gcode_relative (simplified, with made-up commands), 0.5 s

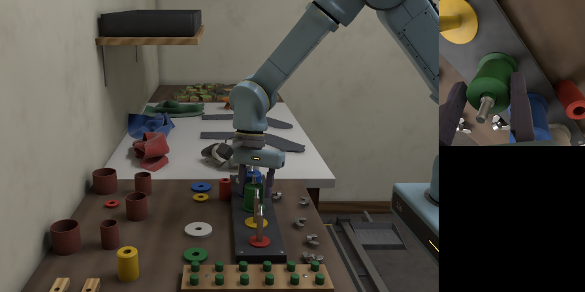R 572 54 62, 9 21 -97, 92 -39 0, 47. Base. Camera 635 910 444, -1 -95 -32, -100 1 0

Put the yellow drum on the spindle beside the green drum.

G91 G1 X2.8 Y-0.1 Z23.7
